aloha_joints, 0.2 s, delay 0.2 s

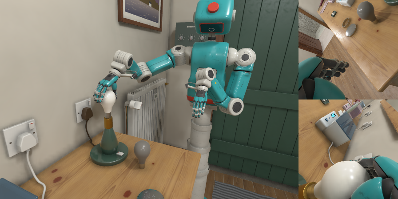R joints 55 44 -25 79 38 -77 17, 461 -295 231, 8 -6 -100, 98 -17 9, 63, tips 10 -10 81, 15 72 81, 2 70 83, -9 70 80, -18 68 68. L joints 15 -1 -51 133 -22 -115 37, 254 -8 162, 0 0 -100, -100 0 0, 63, tips 10 8 81, 14 -69 82, 3 -70 83, -8 -70 80, -19 -69 68. Torso joints 420. Camera 949 75 420, -88 -37 -30, -40 92 3
[0.261, -0.015, -0.882, 2.329, -0.388, -2.015, 0.654, 1.00, 0.010, 0.008, 0.081, 0.014, -0.069, 0.082, 0.003, -0.070, 0.083, -0.008, -0.070, 0.080, -0.019, -0.069, 0.068, 0.966, 0.770, -0.429, 1.378, 0.658, -1.338, 0.301, 1.00, 0.010, -0.010, 0.081, 0.015, 0.072, 0.081, 0.002, 0.070, 0.083, -0.009, 0.070, 0.080, -0.018, 0.068, 0.068, 0.420]

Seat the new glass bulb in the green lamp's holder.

[0.260, -0.014, -0.880, 2.330, -0.386, -2.015, 0.654, 1.00, 0.010, 0.008, 0.081, 0.014, -0.069, 0.082, 0.003, -0.070, 0.083, -0.008, -0.070, 0.080, -0.019, -0.069, 0.068, 1.060, 0.776, -0.424, 1.405, 0.679, -1.452, 0.296, 1.00, 0.010, -0.009, 0.081, 0.013, 0.068, 0.082, 0.002, 0.070, 0.083, -0.009, 0.070, 0.080, -0.018, 0.068, 0.068, 0.420]
